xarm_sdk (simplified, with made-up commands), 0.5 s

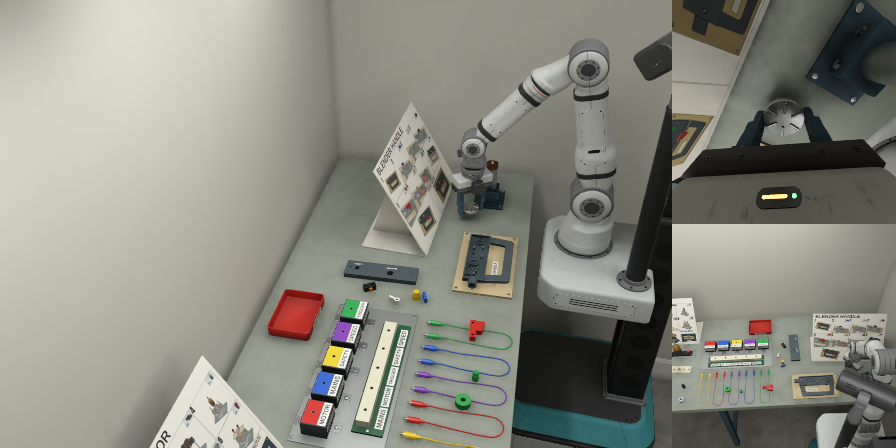R 394 6 37, 0 0 -100, -81 -59 0, 54. Base. Camera 202 1760 1269, 27 -76 -59, -95 -30 -5
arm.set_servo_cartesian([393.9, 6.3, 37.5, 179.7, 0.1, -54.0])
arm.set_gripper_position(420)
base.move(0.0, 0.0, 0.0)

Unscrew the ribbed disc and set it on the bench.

arm.set_servo_cartesian([393.1, 6.4, 17.3, 180.0, -0.3, -55.1])
arm.set_gripper_position(343)
base.move(0.2, 0.0, 0.0)
